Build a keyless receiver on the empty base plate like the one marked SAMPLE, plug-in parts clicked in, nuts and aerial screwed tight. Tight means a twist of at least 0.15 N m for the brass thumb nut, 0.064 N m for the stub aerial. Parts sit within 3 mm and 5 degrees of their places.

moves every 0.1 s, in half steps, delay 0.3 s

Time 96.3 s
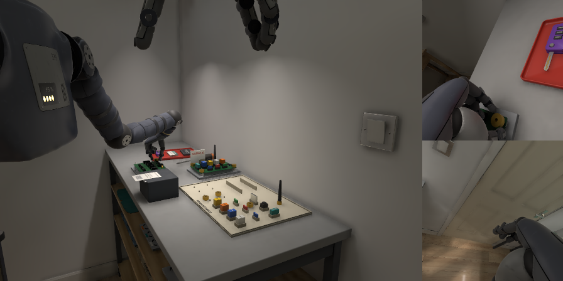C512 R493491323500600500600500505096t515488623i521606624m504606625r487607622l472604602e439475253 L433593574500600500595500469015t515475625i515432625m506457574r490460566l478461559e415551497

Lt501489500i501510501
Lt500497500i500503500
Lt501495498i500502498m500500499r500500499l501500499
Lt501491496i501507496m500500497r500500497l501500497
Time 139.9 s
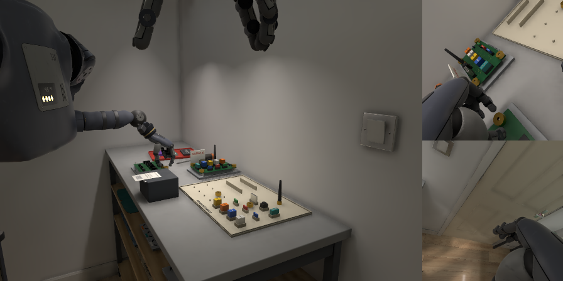C512 R493491323500600500600500505096t515488623i521606624m504606625r487607622l472604602e439475253 L449591542500600500407500464015t515475625i516432625m506457574r490460566l479461559e360542488

L503502500499396502500
L501502498499396502500
L501502498499398502500
L502502497498398503500
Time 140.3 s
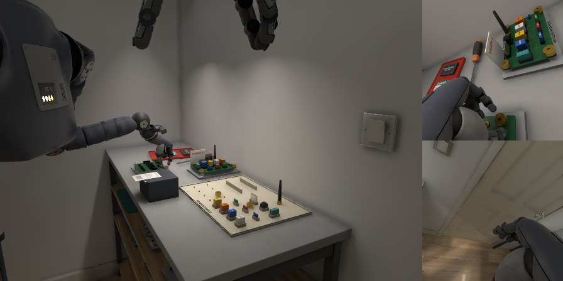C512 R493491323500600500600500505096t515488623i521606624m504606625r487607622l472604602e439475253 L449591542501600500457501410015t515475625i516432625m506457574r490460566l479461559e373558475

L502504497498400503500
L504510498498422503500
L504518498498450503500
L501514498500476503500
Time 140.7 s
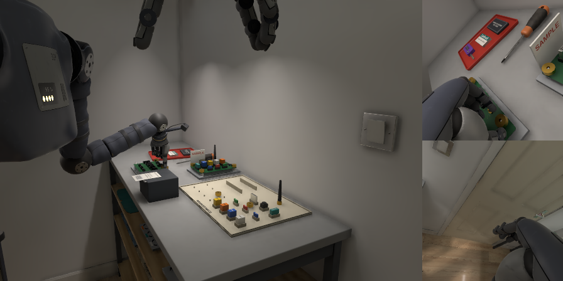C512 R493491323500600500600500505096t515488623i521606624m504606625r487607622l472604602e439475253 L448591542502600500524500403015t515475625i516432625m506457574r490460566l479461559e391566470

L498506499499492502500
hold
Lt500496500i500503500
Lt499489500i500511500
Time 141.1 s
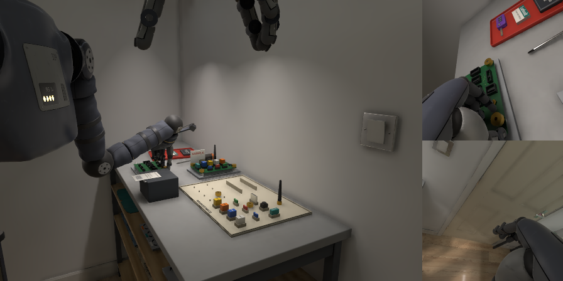C512 R493491323500600500600500505096t515488623i521606624m504606625r487607622l472604602e439475253 L449593541501600501562500422015t515475625i516432625m506457574r490460566l479461559e406568469

Lt500496499i500504499
Lt500499500i500502500
Lt501495499i501505499
Lt501490498i501510498m500500498r500500498l500500498
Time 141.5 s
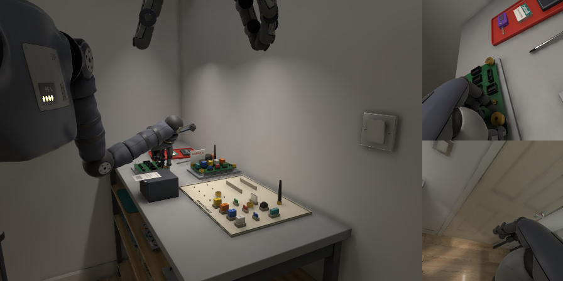C512 R493491323500600500600500505096t515488623i521606624m504606625r487607622l472604602e439475253 L449593541500600500562500422008t515470625i515437626m506457574r490460566l479461559e406568469

L500498500500506500500t501485496i502514496m500500497r500500497e488498506
L502500501500542500500m500500497l501500497e446498505
L500500503500584500500t501486496i502514496m500500497r500500497
L499498502501604498500m500500497r500500497l501499498e379480511
